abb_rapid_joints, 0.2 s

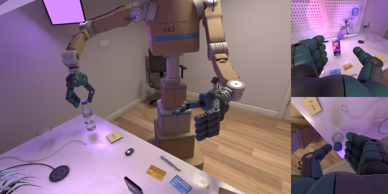R joints -23 78 93 77 -68 77, 281 -647 224, 1 -1 -100, 16 -99 2, 45, tips 0 -39 181, 43 31 184, 14 31 184, -14 31 184, -43 31 184. L joints 43 -3 36 92 -52 -11, 700 -116 291, 41 -90 -16, -91 -42 0, 94, tips 0 61 180, 43 -58 183, 14 -58 183, -14 -58 183, -43 -58 183. Torso joints 687. Camera 1176 -299 639, -90 5 -44, 9 99 -8
T_ROB_R: MoveAbsJ [-22.8,77.8,93.0,77.0,-67.8,77.0], vmax, fine, tool0;
T_ROB_R: g_MoveTo 44.8;
T_ROB_R: Set_thumb [0.0,-39.5,180.5];
T_ROB_R: Set_index [42.7,31.1,183.7];
T_ROB_R: Set_middle [14.2,31.1,183.7];
T_ROB_R: Set_ring [-14.2,31.1,183.7];
T_ROB_R: Set_little [-42.7,31.1,183.7];
T_ROB_L: MoveAbsJ [42.7,-2.6,35.8,91.6,-51.5,-10.8], vmax, fine, tool0;
T_ROB_L: g_MoveTo 93.9;
T_ROB_L: Set_thumb [0.0,61.3,180.1];
T_ROB_L: Set_index [42.7,-58.4,183.5];
T_ROB_L: Set_middle [14.2,-58.4,183.5];
T_ROB_L: Set_ring [-14.2,-58.4,183.5];
T_ROB_L: Set_little [-42.7,-58.4,183.5];
Set_torso [687.0];

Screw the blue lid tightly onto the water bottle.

T_ROB_R: MoveAbsJ [-24.2,81.0,94.2,79.7,-66.5,77.8], vmax, fine, tool0;
T_ROB_R: g_MoveTo 40.2;
T_ROB_R: Set_thumb [0.0,-35.1,180.5];
T_ROB_R: Set_index [42.7,30.8,183.7];
T_ROB_R: Set_middle [14.2,31.7,183.7];
T_ROB_R: Set_ring [-14.2,31.7,183.7];
T_ROB_R: Set_little [-42.7,30.8,183.7];
T_ROB_L: g_MoveTo 94.9;
T_ROB_L: Set_thumb [0.0,61.9,180.1];
T_ROB_L: Set_index [42.7,-58.6,183.7];
T_ROB_L: Set_middle [14.2,-59.2,183.5];
T_ROB_L: Set_ring [-14.2,-59.0,183.3];
T_ROB_L: Set_little [-42.7,-59.2,183.3];
